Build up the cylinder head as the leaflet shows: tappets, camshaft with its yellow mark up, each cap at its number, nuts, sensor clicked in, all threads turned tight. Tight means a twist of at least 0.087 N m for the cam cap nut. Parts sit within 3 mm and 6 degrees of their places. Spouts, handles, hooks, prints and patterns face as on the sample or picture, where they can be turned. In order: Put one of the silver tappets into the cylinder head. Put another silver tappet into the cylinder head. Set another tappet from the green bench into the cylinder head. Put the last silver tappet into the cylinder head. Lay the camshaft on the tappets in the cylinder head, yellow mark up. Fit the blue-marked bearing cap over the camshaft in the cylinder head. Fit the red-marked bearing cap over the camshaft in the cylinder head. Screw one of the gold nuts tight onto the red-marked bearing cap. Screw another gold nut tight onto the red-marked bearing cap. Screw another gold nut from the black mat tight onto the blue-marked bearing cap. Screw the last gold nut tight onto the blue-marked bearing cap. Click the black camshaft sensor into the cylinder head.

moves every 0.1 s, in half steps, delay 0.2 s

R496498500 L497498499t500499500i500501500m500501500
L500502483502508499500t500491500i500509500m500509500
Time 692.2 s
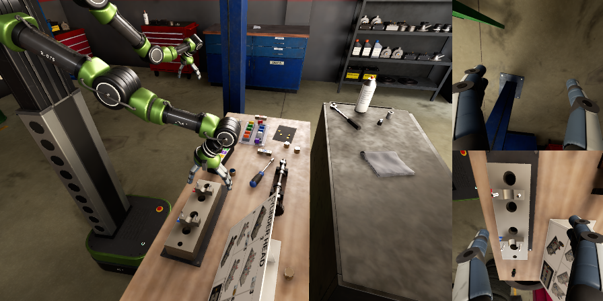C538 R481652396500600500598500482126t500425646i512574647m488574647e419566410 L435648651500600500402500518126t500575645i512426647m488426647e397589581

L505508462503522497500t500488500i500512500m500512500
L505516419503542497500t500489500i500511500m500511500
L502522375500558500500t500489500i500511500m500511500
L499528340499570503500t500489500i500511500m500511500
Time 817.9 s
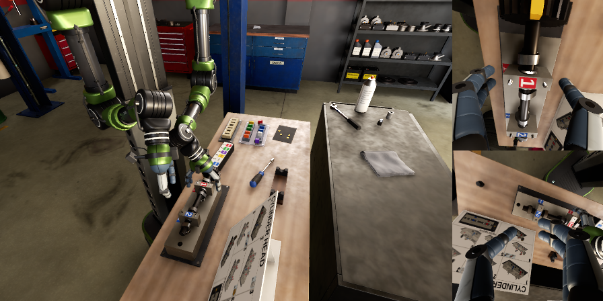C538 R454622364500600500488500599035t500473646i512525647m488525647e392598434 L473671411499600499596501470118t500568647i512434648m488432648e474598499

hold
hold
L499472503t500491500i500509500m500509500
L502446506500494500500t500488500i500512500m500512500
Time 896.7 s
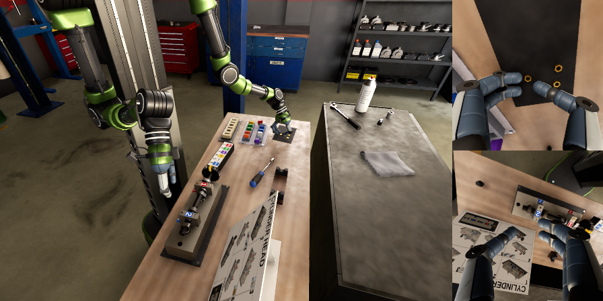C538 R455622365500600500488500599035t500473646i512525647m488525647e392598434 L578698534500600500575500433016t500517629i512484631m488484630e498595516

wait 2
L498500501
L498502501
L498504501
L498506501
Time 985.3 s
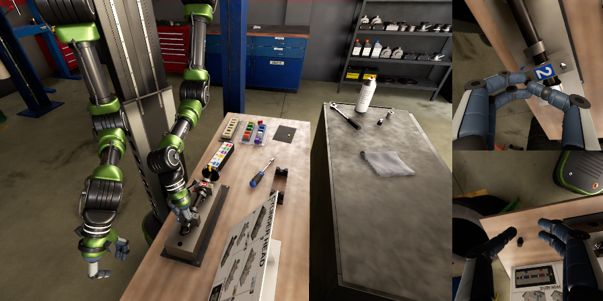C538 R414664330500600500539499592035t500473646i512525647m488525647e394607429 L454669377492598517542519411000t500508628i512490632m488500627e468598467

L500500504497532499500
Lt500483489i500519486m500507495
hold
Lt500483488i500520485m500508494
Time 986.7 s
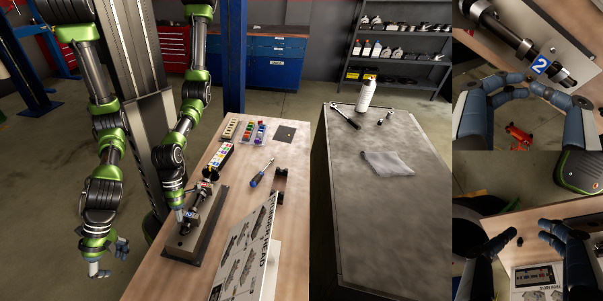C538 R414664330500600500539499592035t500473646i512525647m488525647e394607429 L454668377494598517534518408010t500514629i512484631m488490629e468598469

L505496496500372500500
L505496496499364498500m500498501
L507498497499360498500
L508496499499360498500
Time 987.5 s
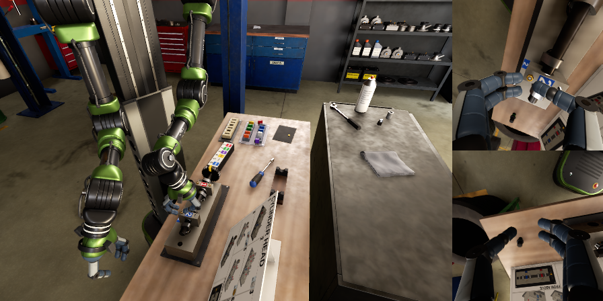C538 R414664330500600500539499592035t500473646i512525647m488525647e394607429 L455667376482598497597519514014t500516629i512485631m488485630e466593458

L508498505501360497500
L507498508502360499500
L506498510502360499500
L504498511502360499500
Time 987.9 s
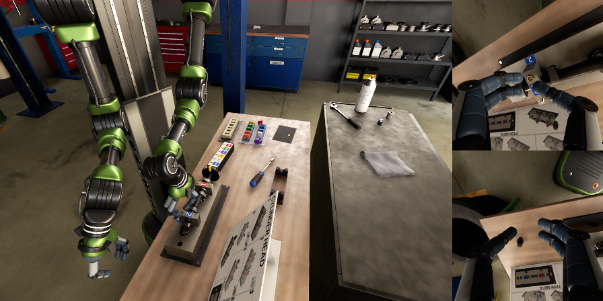C538 R414664330500600500539499592035t500473646i512525647m488525647e394607429 L456667376490598484553518583014t500516629i512485631m488485630e466590454

L502498512502360499500
L502498512502360499500
L501498513501360502500
L498498511501360502500
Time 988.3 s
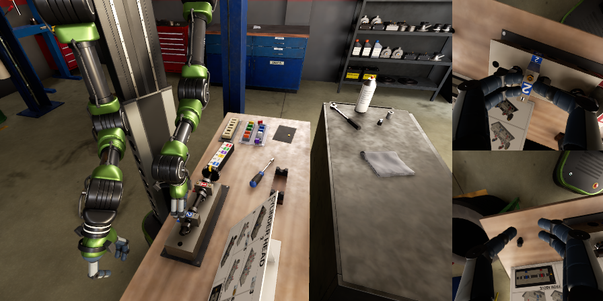C538 R414664330500600500539499592035t500473646i512525647m488525647e394607429 L457667377504598482481518596014t500516629i512485631m488485630e468590453

L497498510501360502500
L495498510501360502500
L493498509501360502500
L492498507501358502500
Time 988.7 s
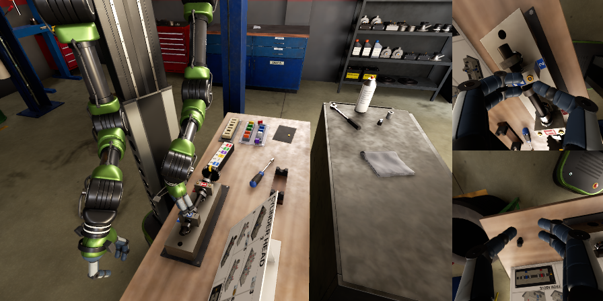C538 R414664330500600500539499592035t500473646i512525647m488525647e394607429 L457667378514598488425518564014t500516629i512485631m488485630e471593458

L493498505500358506500
L493498505501360513500
L493498503496360519500
L493498503491360521500
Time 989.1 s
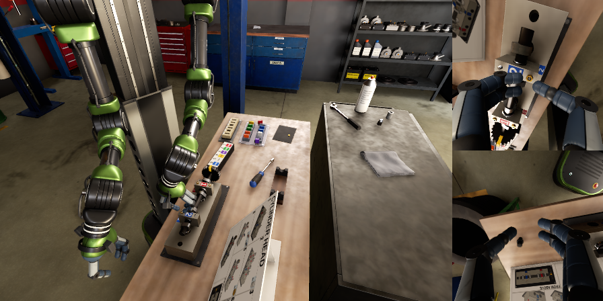C538 R414664330500600500539499592035t500473646i512525647m488525647e394607429 L456667378516599501402516493014t500516629i512485631m488485630e472597465

L494498502486360520500
L494498500485364516500
L493502498485382512500
L495504498490406508500
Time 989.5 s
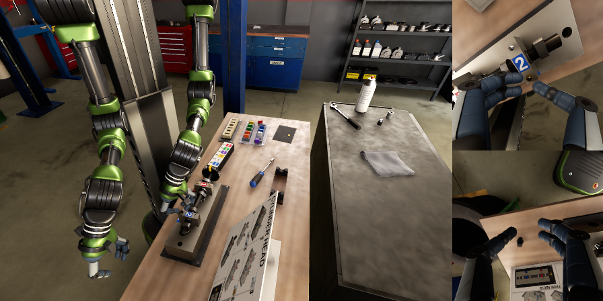C538 R414664330500600500539499592035t500473646i512525647m488525647e394607429 L455667379504600504433506426014t500516629i512485631m488485630e473601475

L495508498493440505500
L497510499496468501500
L499510503498486501500
hold
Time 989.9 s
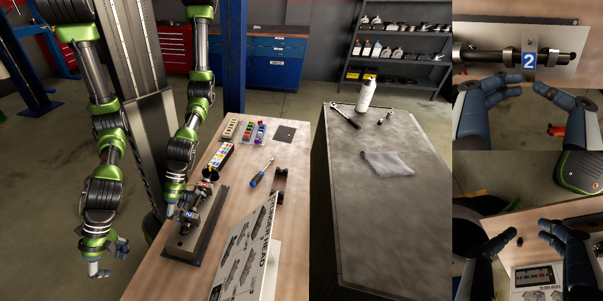C538 R414664330500600500539499592035t500473646i512525647m488525647e394607429 L454669378500600500469500405014t500516629i512485631m488485630e472603479

hold
hold
hold
hold
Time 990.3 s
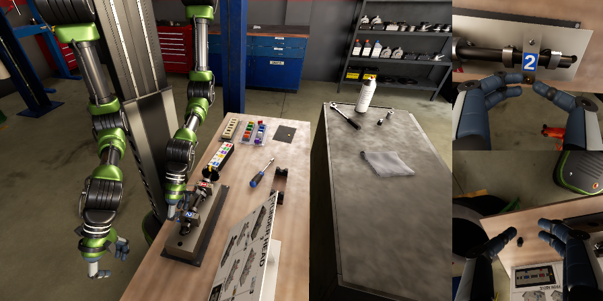C538 R414664330500600500539499592035t500473646i512525647m488525647e394607429 L454669378500600500471500404014t500516629i512485631m488485630e472603480

L501498502500502500500t500495500i500505500m500505500
hold
L501498502500504500500t500495500i500505500m500505500
L501500502500504500500t500495500i500506500m500505500
L499500503500506500500t500495500i500505500m500505500
L499498503500508500500t500499500i500501499m500505500
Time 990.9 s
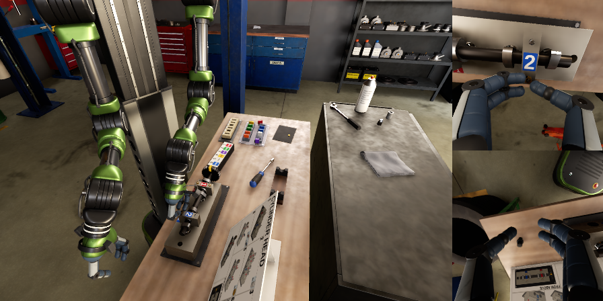C538 R414664330500600500539499592035t500473646i512525647m488525647e394607429 L454669378500600500469500405004t500511630i512489631m488490631e472603480

L501500504500528500500t500497498i500505497m500502499
L502500506504552499500t500490492i500511493m500506495
L504500505507584495500t500483486i500516489m500511491
L504498505511610489500t500482484i500518488m500512491
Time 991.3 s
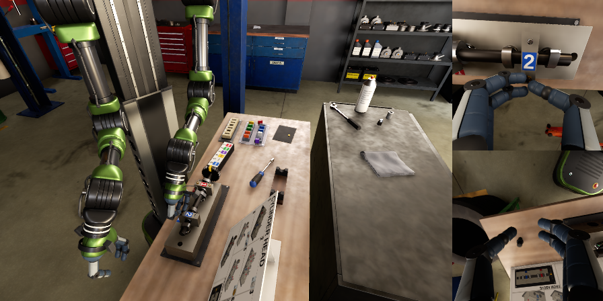C538 R414664330500600500539499592035t500473646i512525647m488525647e394607429 L454669378500600501461501408000t500509629i512490632m488495630e472602479

L504498505511628485500t500481485m500509495
L506496504511638483500i500517489
L507494502507642485500
L507494502504642488500t500485488
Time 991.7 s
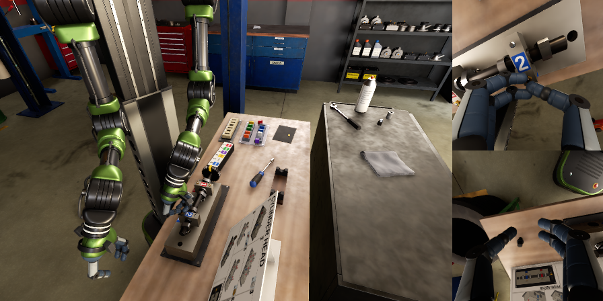C538 R414664330500600500539499592035t500473646i512525647m488525647e394607429 L455670379509600505418510444000t500506627i512491631m488501626e472599470

L507494502501642491500t500487491i500516491m500504498
L508494499500642496500t500489493i500514492m500503499
L507494497501642497500t500491495i500512493m500501500
L505496496502642499500t500493496i500510494m500499501
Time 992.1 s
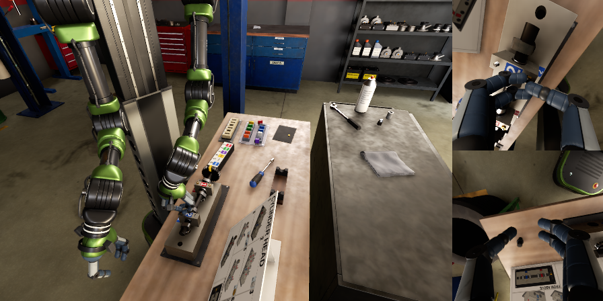C538 R414664330500600500539499592035t500473646i512525647m488525647e394607429 L456670379517598496403518517000t500505627i512491632m488501626e471595462

L505496496503642501500t500496498i500508496m500498502
L504496494503642501500t500498499i500506496m500497502
L502496495502642499500t500499500i500505497m500496502
L500498496502642499500m500497502
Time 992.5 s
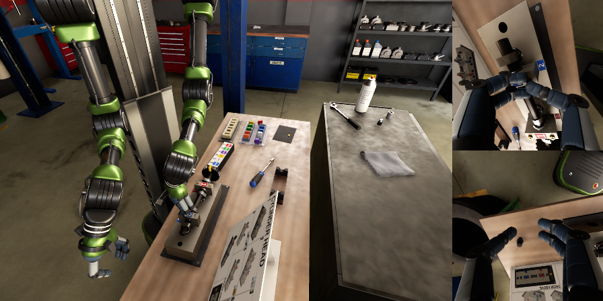C538 R414663330500600500539500592035t500473646i512525647m488525647e394607429 L457669378509598484451518585000t500506628i512491632m488498628e470591455

L499498496502642499500t500497499i500505497m500498501
L497498497502642499500t500496498i500506497
L497498497501642497500m500501500
L495498498501642497500
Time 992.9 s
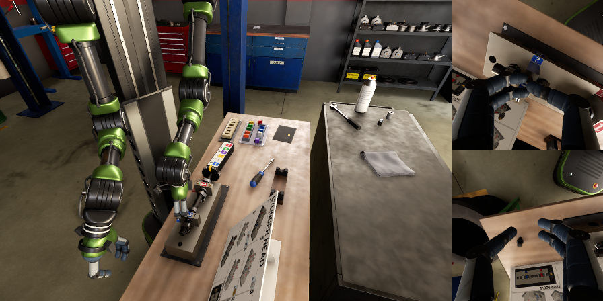C538 R414664330500600500539499592035t500473646i512525647m488525647e394607429 L457669377497598482515518597000t500507628i512491632m488496629e468589453

L495498498501642497500t500495497i500507496m500502499
L494498500501642497500
L494498500499642496500t500493496i500508495m500502499
L493498503499642496500m500502499
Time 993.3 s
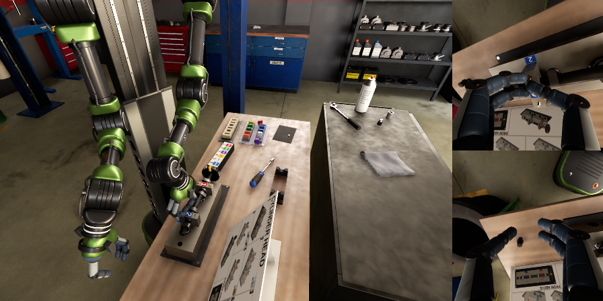C538 R414664330500600500539499592035t500473646i512525647m488525647e394607429 L456669375484598491583519552000t500507628i512491632m488497628e466590454

L493498505499642496500i500509495
L493498505499642498500t500492495m500502499
L494498507499642498500i500510494m500503498
L495498508497642499500t500491494
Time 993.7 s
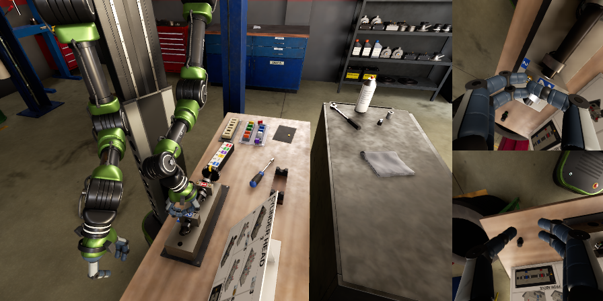C538 R414664330500600500539499592035t500473646i512525647m488525647e394607429 L455669376482598505596519479000t500507628i512491632m488498628e466594460

L497498508497642499500
L497498510496640500500t500490493i500511493m500503498
L498498507496620500500t500489493
L500498506496594500500i500512493m500504498
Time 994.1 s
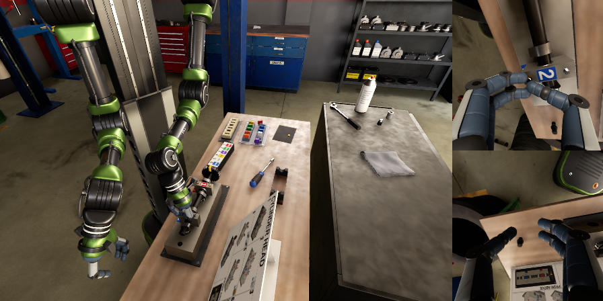C538 R414664330500600500539499592035t500473646i512525647m488525647e394607429 L454669376488598515562520424000t500507628i512491632m488498628e467597466

L501498504496560500500
Lt500488492i500513492m500504497
hold
Lt500487491i500514492m500505497
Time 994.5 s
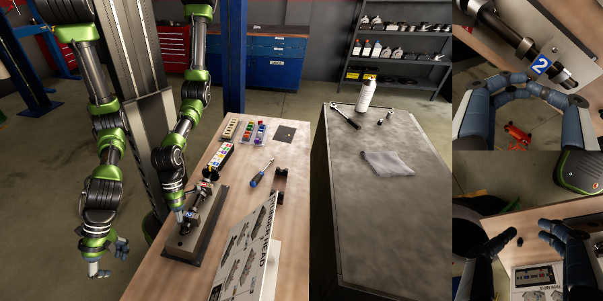C538 R414664330500600500539499592035t500473646i512525647m488525647e394607429 L454669377497598518518518403000t500506628i512491632m488499628e468598469

hold
Lt500487490i500515491m500506496
hold
Lt500493493i500511493m500501498
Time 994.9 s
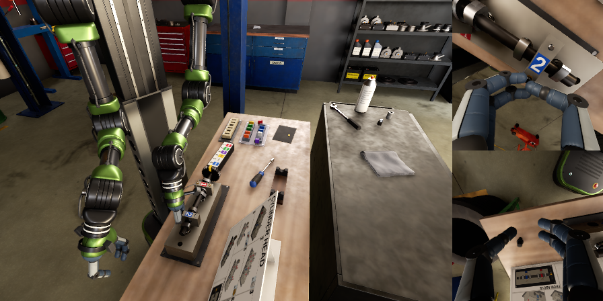C538 R414664330500600500539499592035t500473646i512525647m488525647e394607429 L454669377497598518515518403000t500505628i512490632m488499628e468599469

L503496501t500503499i500502497m500493502
L503492501t500510501i500495498m500487503
L503488501500496500500t500511502i500494499m500487503
L503486501500474500500t500509502i500494500m500491502
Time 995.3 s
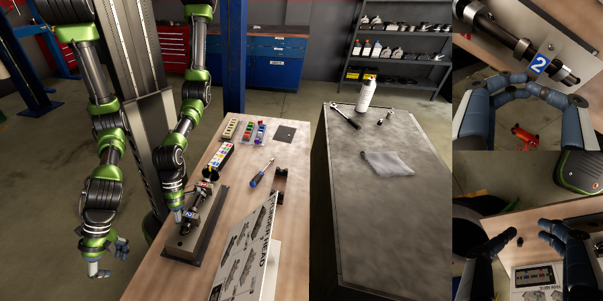C538 R414664330500600500539499592035t500473646i512525647m488525647e394607429 L454669377497598518515518403000t500507627i512491631m488496628e469599469

L502486499500446500500t500504501
L502488499499412498500i500499500
L504492499499386498500
L505496496499370498500
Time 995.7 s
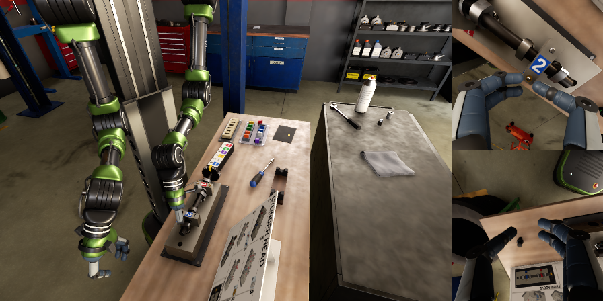C538 R414664330500600500539499592035t500473646i512525647m488525647e394607429 L454668377494598517531518407014t500516629i512484631m488485631e468598468

L507496495497364499500
L507498497497360499500
L508498499499360498500
L509498501499358498500
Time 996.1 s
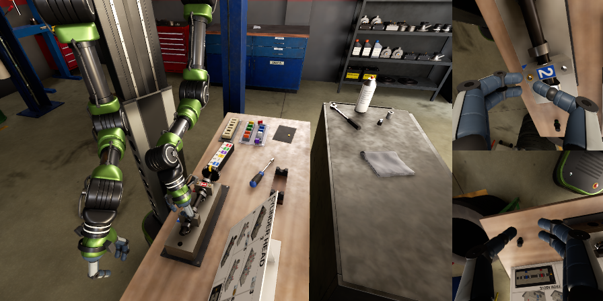C538 R414664330500600500539499592035t500473646i512525647m488525647e394607429 L455667376484598510583518448014t500516629i512485630m488485631e466596463

L509496501499358498500
L508498503501358497500
L508498505501360497500
L509498507502360499500
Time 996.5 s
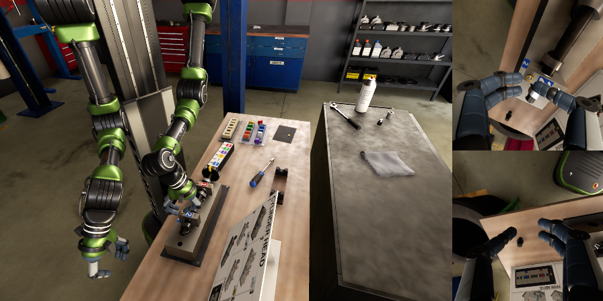C538 R414664330500600500539499592035t500473646i512525647m488525647e394607429 L455667376482598496596518521014t500516629i512485630m488485631e466592457

L508498510502360499500
L505496509500360500500
L504498511502360499500
L502498512502360499500
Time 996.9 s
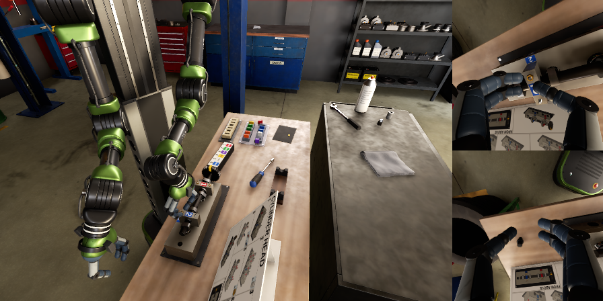C538 R414664330500600500539499592035t500473646i512525647m488525647e394607429 L456667376491598484546518587014t500516629i512485630m488485631e467590453

L502498512502358499500
L500498511502358499500
L498498511501358502500
L495498510501358502500
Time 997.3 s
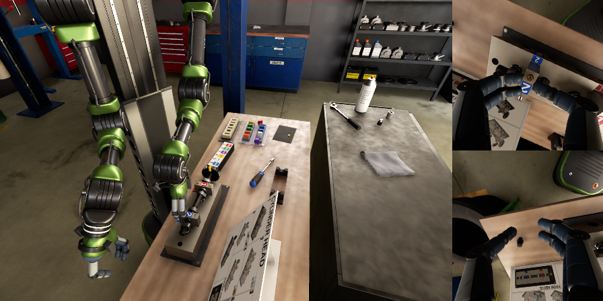C538 R414664330500600500539499592035t500473646i512525647m488525647e394607429 L457667377506598483473518595014t500516629i512485630m488485631e469591454

L495498510501358502500
L493498509501360502500
L492498507501360502500
L494498507500358506500
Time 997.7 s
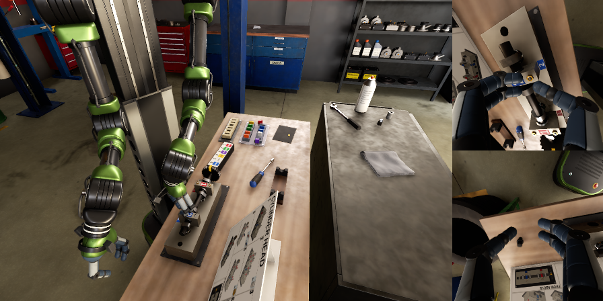C538 R414664330500600500539499592035t500473646i512525647m488525647e394607429 L457667378515598490420518557014t500516629i512485630m488485631e471594459

L493498505498358511500
L494498502496358519500
L494498502491360523500
L494498502486360520500
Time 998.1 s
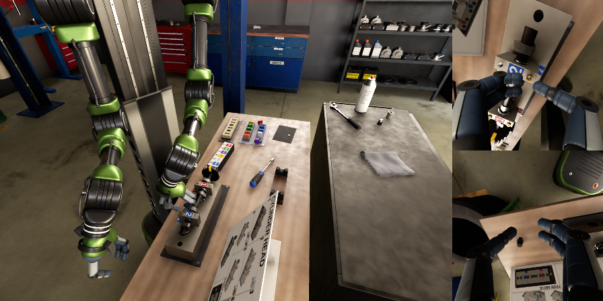C538 R414664330500600500539499592035t500473646i512525647m488525647e394607429 L456667378514599503404514475014t500516629i512485630m488485631e472598467

L494500500485364516500
L493502498487382511500
L493504498490404508500
L495508498493438505500
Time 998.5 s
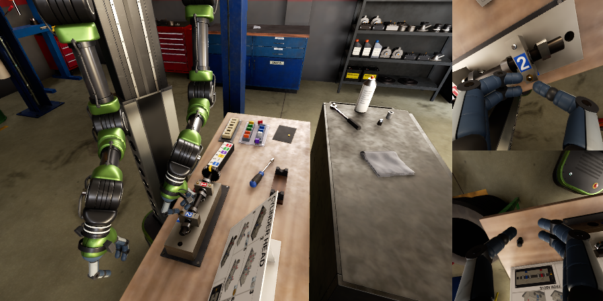C538 R414664330500600500539499592035t500473646i512525647m488525647e394607429 L455667378503600504440505420014t500516629i512485630m488485631e472602477

L496510500
hold
L500506504
hold
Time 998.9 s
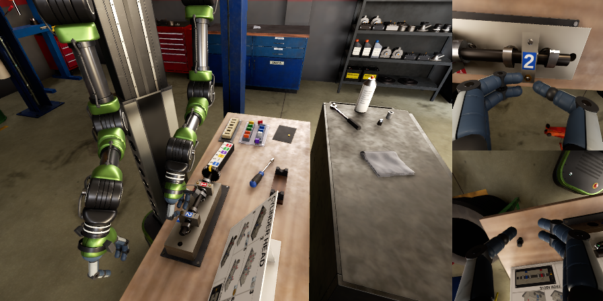C538 R414664330500600500539499592035t500473646i512525647m488525647e394607429 L454669378500600501470500405014t500516629i512485630m488485631e472603479

hold
hold
Lt500496500i500504500m500504500
L501500502500502500500t500495500i500505500m500505500
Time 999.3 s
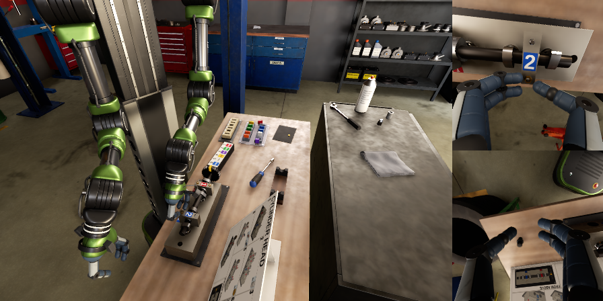C538 R414664330500600500539499592035t500473646i512525647m488525647e394607429 L454669378500600500470500404014t500516629i512485630m488485631e472603480

L501500502500504500500t500495500i500505500m500505500
Lt500495500i500505500m500505500
L501498504500506500500t500495500i500505500m500505500
L501498504500508500500t500495500i500501500m500505500
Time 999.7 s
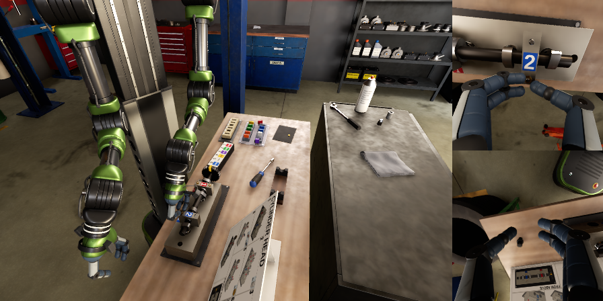C538 R414664330500600500539499592035t500473646i512525647m488525647e394607429 L454669378500600501469500405003t500510629i512490631m488491631e472603479

L501498504500528500500t500497498i500503498m500502499
L501500504503554497500t500496496i500505496m500503497
L504500505508588493500i500505497
L505498507511618489500t500494497i500507497m500504498
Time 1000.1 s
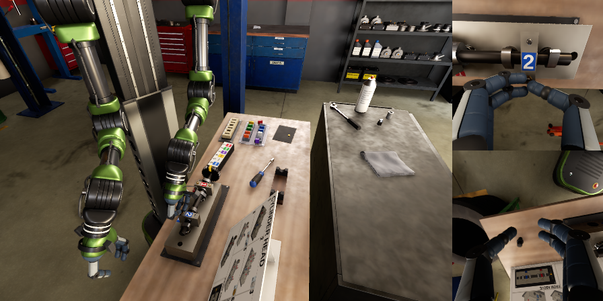C538 R414664330500600500539499592035t500473646i512525647m488525647e394607429 L454669378500600501457501410000t500508629i512490631m488495630e472602479

L504498505512636487500t500493497
L504498505511646483500i500507497
L506498504507648485500t500492496i500508496
L508498503503650486500i500509495m500502499
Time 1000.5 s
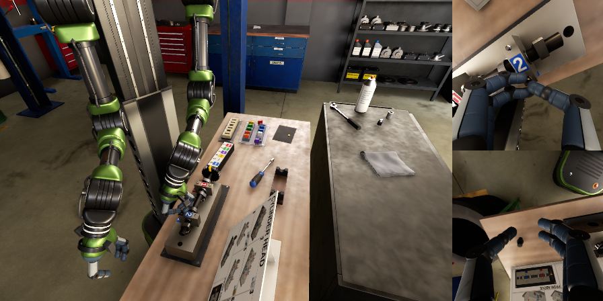C538 R414664330500600500539499592035t500473646i512525647m488525647e394607429 L455669379512599503407513465000t500508629i512490632m488497628e472599470

L508498503501650491500
L509498501500650496500t500492495i500510494m500503499
L508500499502650499500t500491495i500511494
L507500497502648499500t500491494i500511493m500503498
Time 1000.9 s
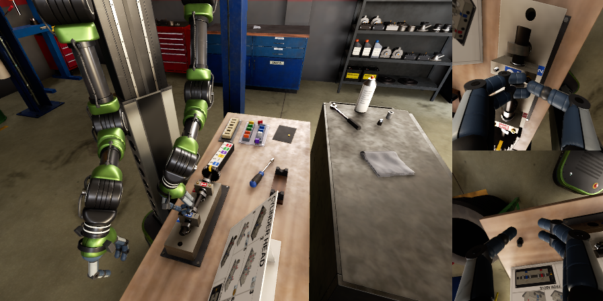C538 R414664330500600500539499592035t500473646i512525647m488525647e394607429 L456669379517598493408518535000t500508629i512490632m488498628e471595461

L507500497502648499500t500490494
L507498495504648499500i500512493m500503498
L504498494504648499500i500513492
L503498492504648499500t500489493m500504498
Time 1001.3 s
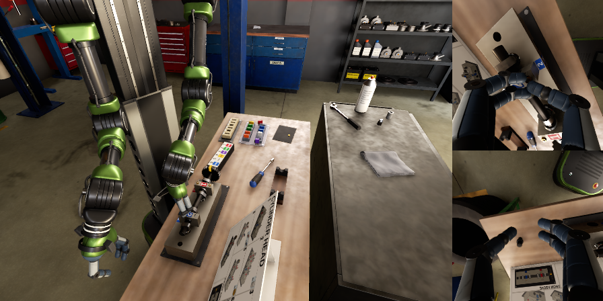C538 R414663331500600500539500592035t500473646i512525647m488525647e394607429 L457669378507598483462519590000t500508628i512490632m488499628e470591455

L502498493502650499500
L500498494501650497500
L498498494499650498500t500488492i500514491m500504497
L496498495499650498500
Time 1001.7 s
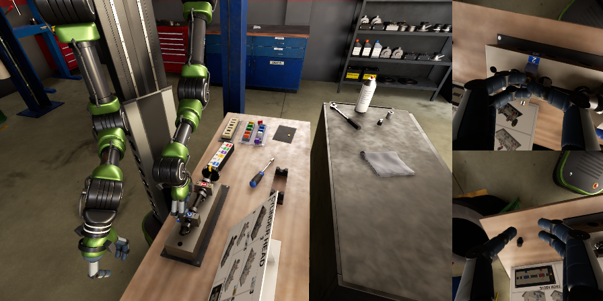C538 R414664330500600500539500592035t500473646i512525647m488525647e395607429 L457669377492598484539518590000t500508628i512490632m488500628e467589453

L494498496499650498500t500487491i500515490m500505496
L492498497499650496500
L491498499499650496500
L492498501497650497500t500486490i500517489m500506496
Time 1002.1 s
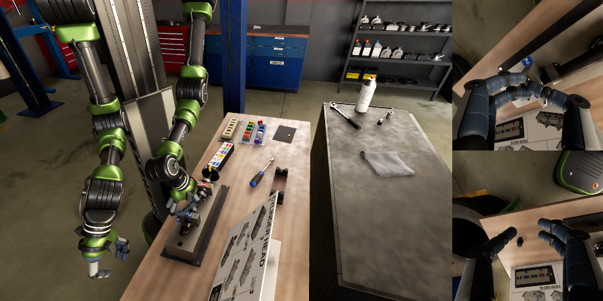C538 R414664330500600500539499592035t500473646i512525647m488525647e394607429 L456669376482598495592519534000t500508628i512490632m488500627e466591456

L490498502497650497500
L491498504497650499500t500485490
L491498505497650499500t500484489i500518488
L492498507497646499500m500507495
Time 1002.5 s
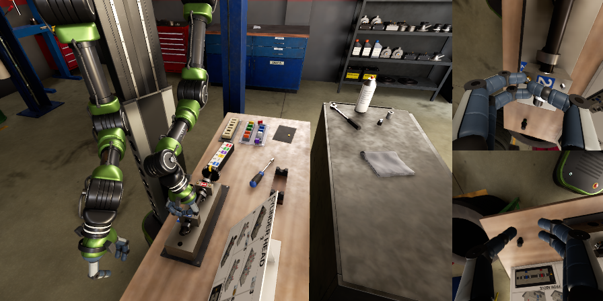C538 R414664330500600500539499592035t500473646i512525647m488525647e394607429 L455669376483598509588519456000t500508628i512490632m488500627e466595462

L495498508496626500500
L497498508496598500500t500483488i500519487
L498498505496562500500
Lt500482487i500520486m500508494
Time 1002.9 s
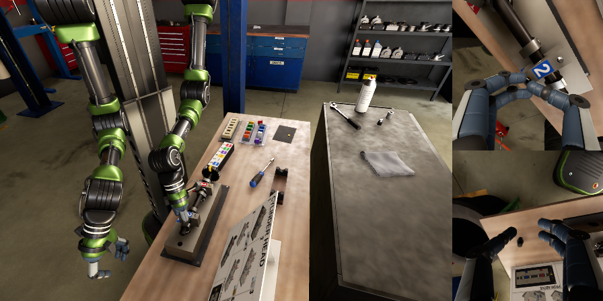C538 R414664330500600500539499592035t500473646i512525647m488525647e394607429 L454669377494598518533518407000t500507628i512490632m488501627e468598467

hold
hold
hold
hold
